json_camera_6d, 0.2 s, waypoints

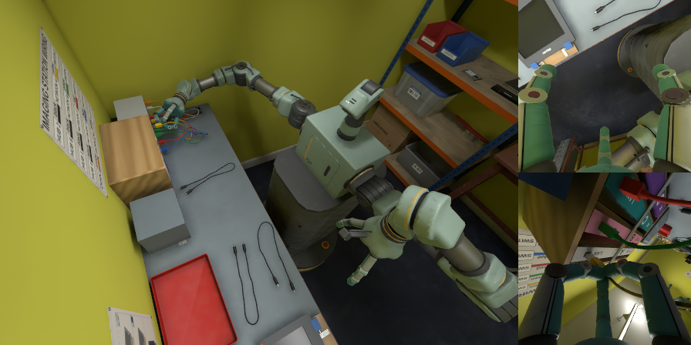R -398 -198 973, -24 79 -57, 97 24 -7, 1, tips 0 -9 130, 8 1 134, -8 2 134. L 262 201 605, -9 56 82, -49 -74 46, 142, tips 0 82 147, 71 -41 147, -71 -41 147. Base. Camera 1714, 9 -56 -82
{"right": {"position": [-0.398, -0.198, 0.973], "rotation": [-0.083, 0.564, 0.822, 0.968, 0.242, -0.069], "gripper": 0.001, "thumb": [0.000, -0.009, 0.130], "index": [0.008, 0.001, 0.134], "middle": [-0.008, 0.002, 0.134]}, "left": {"position": [0.262, 0.201, 0.605], "rotation": [-0.865, 0.366, -0.344, -0.495, -0.740, 0.456], "gripper": 0.142, "thumb": [0.000, 0.082, 0.147], "index": [0.071, -0.041, 0.147], "middle": [-0.071, -0.041, 0.147]}, "base": [0.000, 0.000, 0.000]}

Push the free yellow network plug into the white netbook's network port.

{"right": {"position": [-0.402, -0.197, 0.971], "rotation": [-0.083, 0.564, 0.822, 0.968, 0.242, -0.069], "gripper": 0.000, "thumb": [0.000, -0.003, 0.127], "index": [-0.007, -0.004, 0.122], "middle": [0.007, -0.004, 0.122]}, "left": {"position": [0.262, 0.202, 0.605], "rotation": [-0.865, 0.367, -0.344, -0.495, -0.740, 0.455], "gripper": 0.142, "thumb": [0.000, 0.082, 0.147], "index": [0.071, -0.041, 0.147], "middle": [-0.071, -0.041, 0.147]}, "base": [0.000, 0.000, 0.000]}
